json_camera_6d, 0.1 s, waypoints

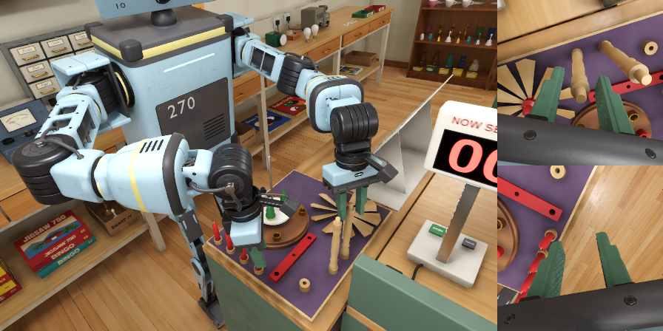R 23 173 603, 24 79 57, -5 59 -80, 35. L 226 101 671, 14 88 46, -95 25 -19, 34. Base. Camera 665, -10 -81 -58
{"right": {"position": [0.023, 0.173, 0.603], "rotation": [0.969, -0.170, -0.181, -0.047, 0.591, -0.805], "gripper": 0.035}, "left": {"position": [0.226, 0.101, 0.671], "rotation": [0.280, 0.415, -0.866, -0.950, 0.247, -0.189], "gripper": 0.034}, "base": [0.000, 0.000, 0.000]}

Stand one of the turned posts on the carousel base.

{"right": {"position": [0.023, 0.173, 0.603], "rotation": [0.969, -0.170, -0.181, -0.047, 0.591, -0.805], "gripper": 0.034}, "left": {"position": [0.228, 0.112, 0.679], "rotation": [0.279, 0.413, -0.867, -0.950, 0.248, -0.188], "gripper": 0.034}, "base": [0.000, -0.001, 0.000]}
